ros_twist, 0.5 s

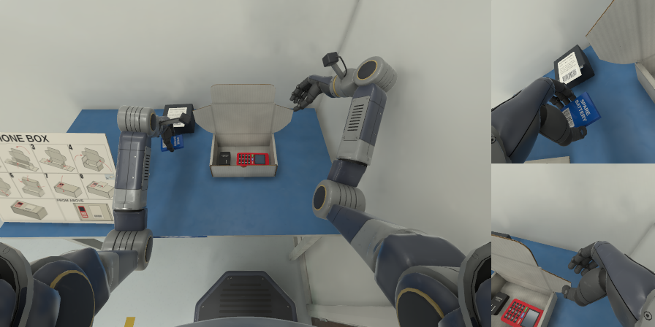R 642 -164 1021, 0 57 -82, 100 1 0, 31, tips 15 24 124, 21 70 126, 4 70 125, -12 70 122, -27 73 109. L 572 262 910, 1 1 -100, -98 -21 -1, 50, tips 16 -15 124, 21 -80 125, 4 -80 125, -12 -80 122, -28 -75 109. Base. Head 0 55. Camera 106 0 1444, 57 0 -82, 0 -100 0

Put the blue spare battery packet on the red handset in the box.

right_twist: {linear: {x: 0.001, y: 0.000, z: -0.001}, angular: {x: 0.00, y: 0.00, z: 0.00}}
right_gripper: {position: 0.032}
right_thumb: {thumb_x: 0.000, thumb_y: 0.000, thumb_z: 0.000}
right_index: {index_x: 0.000, index_y: 0.000, index_z: 0.000}
right_middle: {middle_x: 0.000, middle_y: 0.000, middle_z: 0.000}
right_ring: {ring_x: 0.000, ring_y: 0.000, ring_z: 0.000}
right_little: {little_x: 0.000, little_y: 0.000, little_z: 0.000}
left_twist: {linear: {x: -0.035, y: -0.245, z: 0.011}, angular: {x: 0.01, y: 0.00, z: -0.34}}
left_gripper: {position: 0.035}
left_thumb: {thumb_x: -0.003, thumb_y: -0.001, thumb_z: -0.001}
left_index: {index_x: 0.000, index_y: 0.000, index_z: 0.000}
left_middle: {middle_x: 0.000, middle_y: 0.000, middle_z: 0.000}
left_ring: {ring_x: 0.000, ring_y: 0.000, ring_z: 0.000}
left_little: {little_x: 0.000, little_y: 0.000, little_z: 0.000}
cmd_vel: {linear: {x: 0.000, y: 0.000}, angular: {z: 0.000}}
head: {pan: 0.00, tilt: 0.00}
